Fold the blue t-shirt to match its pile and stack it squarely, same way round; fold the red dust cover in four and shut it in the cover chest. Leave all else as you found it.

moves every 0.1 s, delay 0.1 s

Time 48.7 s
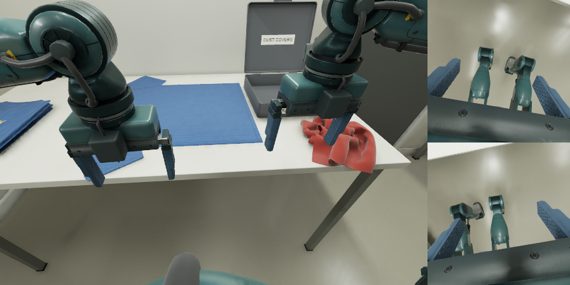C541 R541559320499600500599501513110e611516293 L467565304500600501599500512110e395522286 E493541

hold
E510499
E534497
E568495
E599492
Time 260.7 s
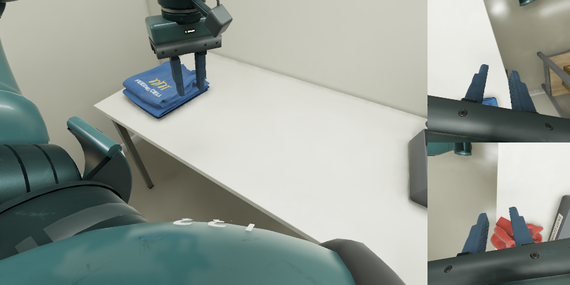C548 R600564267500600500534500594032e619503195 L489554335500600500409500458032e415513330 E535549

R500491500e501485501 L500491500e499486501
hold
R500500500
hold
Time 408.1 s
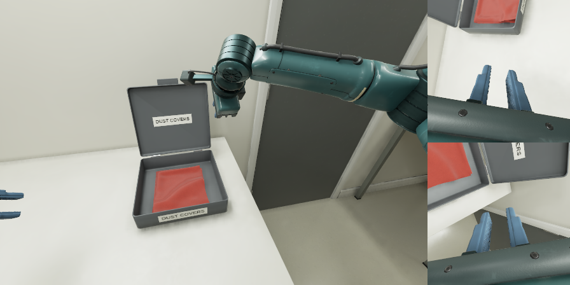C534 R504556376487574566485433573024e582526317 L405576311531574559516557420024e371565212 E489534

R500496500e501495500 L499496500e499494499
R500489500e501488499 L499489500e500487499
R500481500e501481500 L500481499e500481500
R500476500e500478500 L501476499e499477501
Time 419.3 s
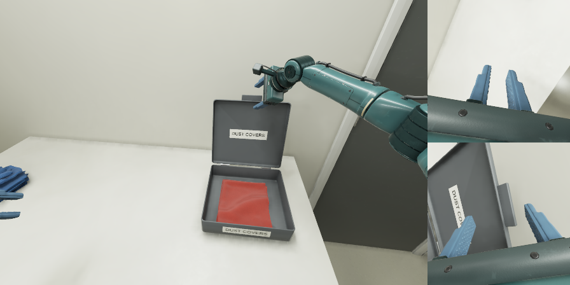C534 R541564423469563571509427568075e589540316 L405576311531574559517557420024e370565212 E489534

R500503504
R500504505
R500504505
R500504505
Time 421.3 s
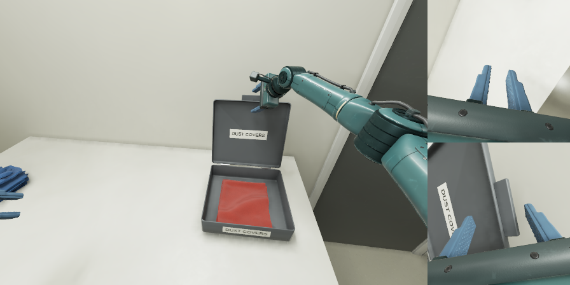C534 R541572432469563571509427568075e578544320 L405576311531574559517557420024e370565212 E489534

R500505503
R500505503
R500506502
R499506502
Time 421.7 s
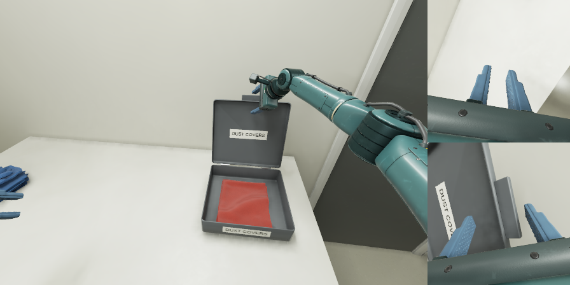C534 R541574434469562572509427568075e575545321 L405576311531574559517557420024e370565212 E489534

R499505501501500501500
R499503500
R500501498
R499500496
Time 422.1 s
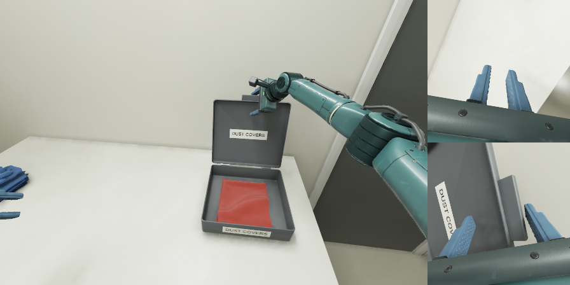C534 R541576434468562572510426567075e575546321 L405576311531574559517557420024e370565212 E489534

R500500495
R500501495
R499501494e509496499
R499501494
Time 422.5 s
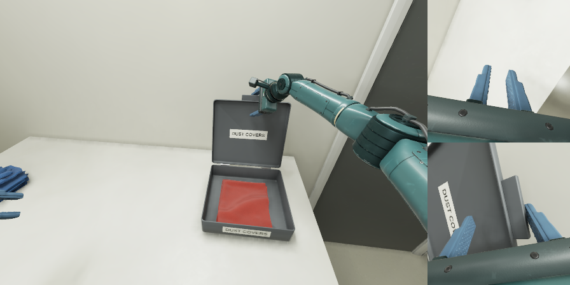C534 R541576432468561572510426567075e578546320 L405576311531574559517557420024e370565212 E489534

R499501494
R499502494
R499502494
R499503493499500499500
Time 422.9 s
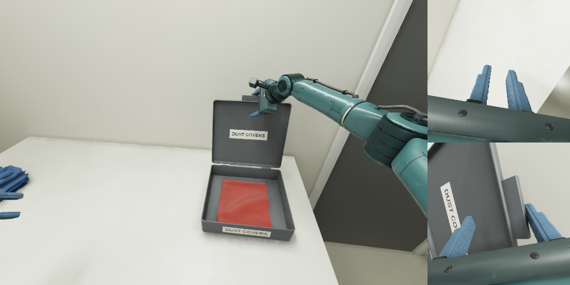C534 R541575430468561573510426567075e582545319 L405576311531574559517557420024e370565212 E489534

R499502494
R499502494
R499502494498500500500
R498502494
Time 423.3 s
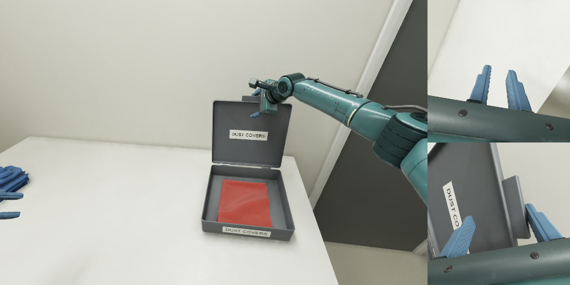C534 R540575427469561573509426567075e586544318 L405576311531574559517557420024e370565212 E489534

R498502494
R498502494
R498502494499500499500
R498502494
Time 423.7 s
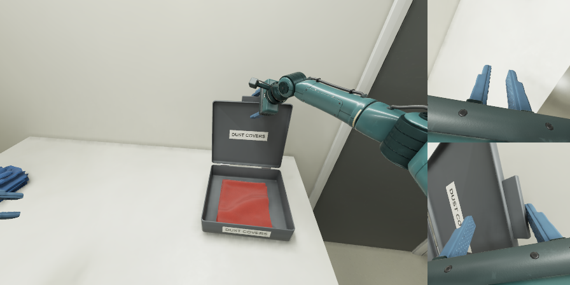C534 R540574425469562572510427567075e588544317 L405576311531574559517557420024e370565212 E489534

R498502494
R498502494498500500500
R499501494
R499501494
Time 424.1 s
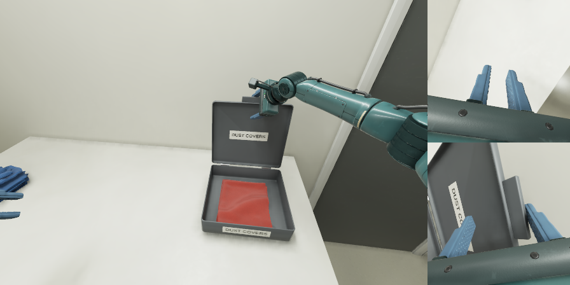C534 R540574422470563572510427568075e590543316 L405576311531574559517557420024e370565212 E489534

R499502494
R499501494
R499501494499501499500
R499501495
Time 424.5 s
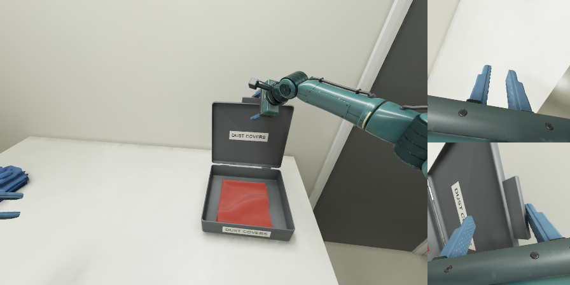C534 R539574420470563572510427568075e592543315 L405576311531574559517557420024e370565212 E489534

R498501495
R499501496
hold
hold
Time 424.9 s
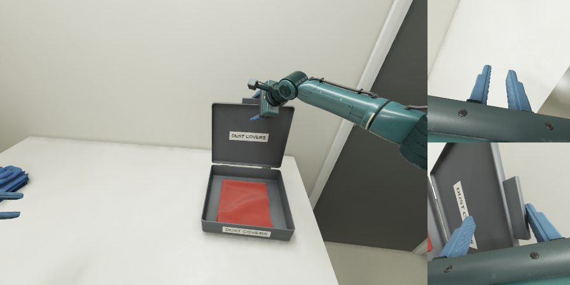C534 R539574418471564572510428568075e593543314 L405576311531574559517557420024e370565212 E489534

R500499501499500500467
R500497501
R500495502498501499500
R499495502498501498500
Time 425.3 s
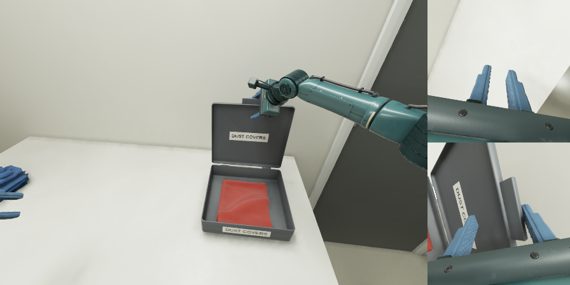C534 R539572418472564571510428569058e592542315 L405576311531574559517557420024e370565212 E489534

R499497501498501499500
R499499498498501499500
R499499493
R498499488499500499500
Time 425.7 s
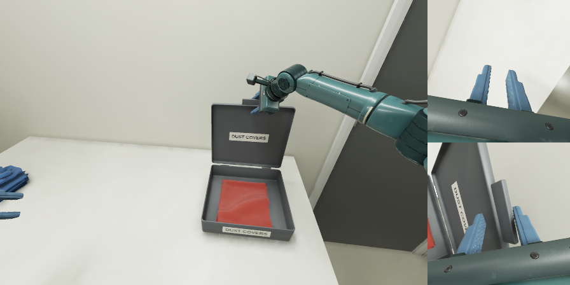C534 R539571418474567570509430571042e591541315 L405576311531574559517557420024e370565212 E489534

R498499485498501499500
R498499483e511494493
R498499483499501500500
R498499483499501500500
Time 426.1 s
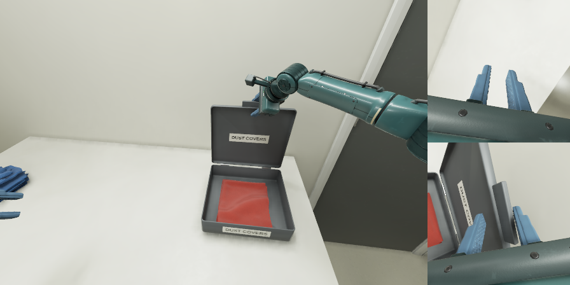C534 R538571412475568569509431572042e595539313 L405576311531574559517557420024e370565212 E489534

R498500485498501499500
R498501486
R498501486498501499500
R498502486
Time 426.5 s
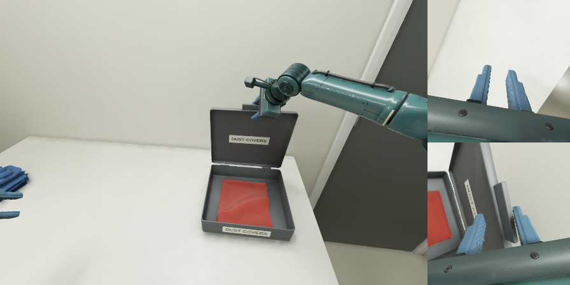C534 R537571405477570568510433573042e599538311 L405576311531574559517557420024e370565212 E489534

R498502487499500499500
R498503487498501499500
R498503487498501499500
R498503487
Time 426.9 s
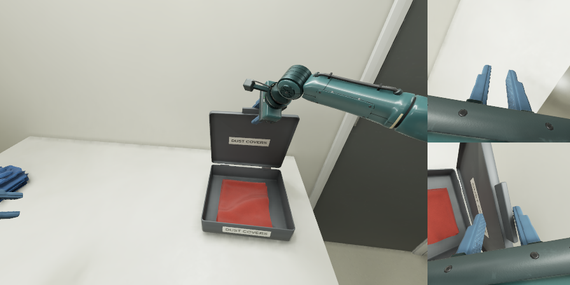C534 R536572399479572566510434575042e601538309 L405576311531574559517557420024e370565212 E489534

R499504487498501499500
R499504487
R498503487499501499500
R498504488499501499500
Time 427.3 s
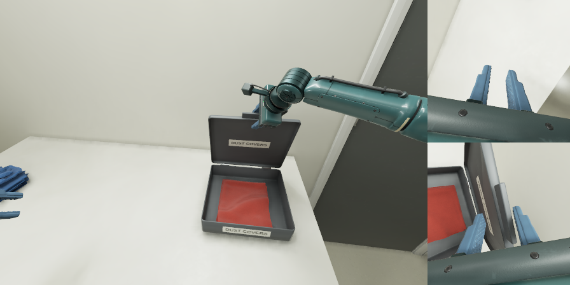C534 R536573393481574565510436576042e603538308 L405576311531574559517557420024e370565212 E489534

R498505488499501499500
R498505488499501499500
R498505488498501499500e501497499
R499505488e501497499
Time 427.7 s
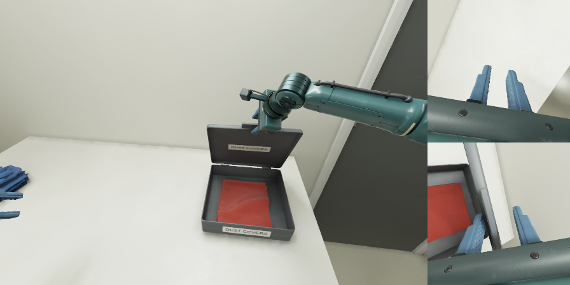C534 R535575387483575564510436577042e604538307 L405576311531574559517557420024e370565212 E489534

R499505489499501499500
R499506489499501499500
R498506490499501499500
R498506491499501499500
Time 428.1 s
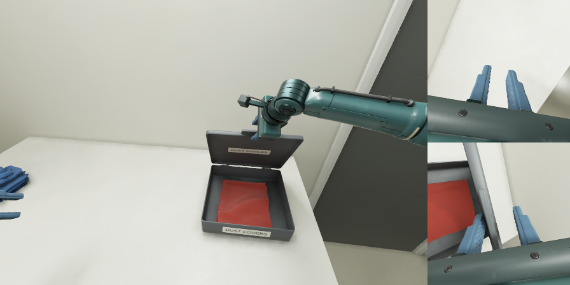C534 R534578382485576563510438578042e605538306 L405576311531574559517557420024e370565212 E489534

R499505492
R499504493
R500503496499500499500
R500502497
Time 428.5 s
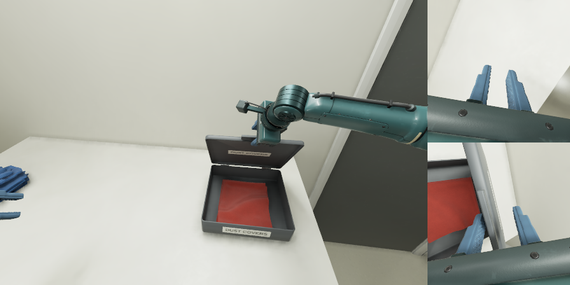C534 R534580379487577563510438578042e605539306 L405576311531574559517557420024e370565212 E489534

hold
hold
hold
R499501499
R499502498501501500500
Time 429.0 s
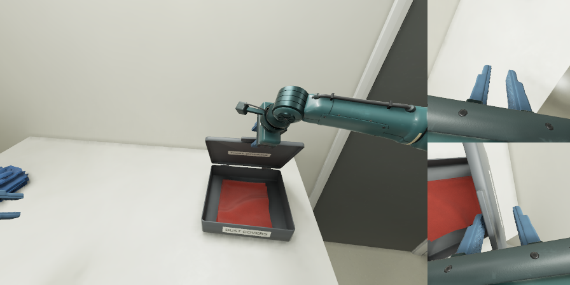C534 R534581378487578562510439579042e605539306 L405576311531574559517557420024e370565212 E489534

R499503496
R499504494
R498506492501501499500
R498507491
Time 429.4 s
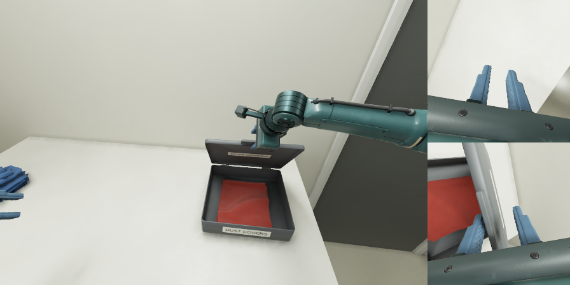C534 R533582376488577563511438578042e606540305 L405576311531574559517557420024e370565212 E489534

R497508490501501499500
R497509489501501499500
R497510489501501498500
R498511489501502498500
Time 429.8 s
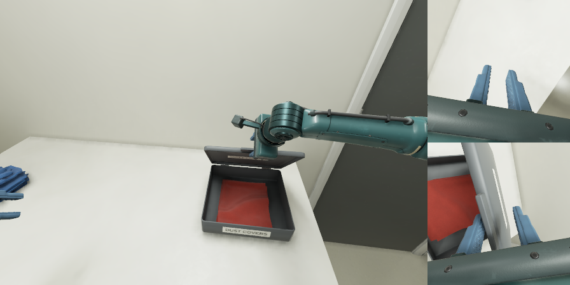C534 R532586371491576564511437577042e606541305 L405576311531574559517557420024e370565212 E489534

R498512488501502499500
R498511489501501499500
R498511489501501499500
R498512489501501499500e497501502
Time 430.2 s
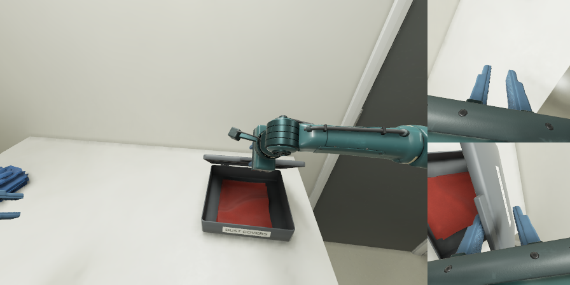C534 R531591366494575566511435575042e605543306 L405576311531574559517557420024e370565212 E489534

R498513489501501498500
R498512490502501498500
R498512490501501499500
R499513489501501499500
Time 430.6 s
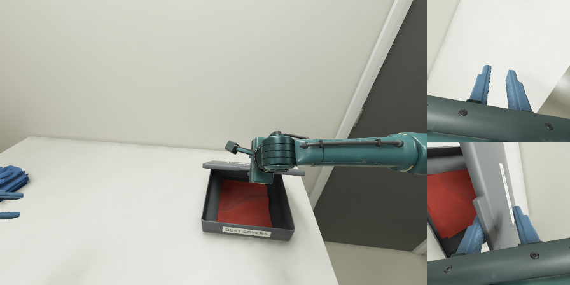C534 R530597362497574567510433574042e604544307 L405576311531574559517557420024e370565212 E489534

R499513490501501499500
R498513490501501498500
R498513491501502498500
R498513491502502499500
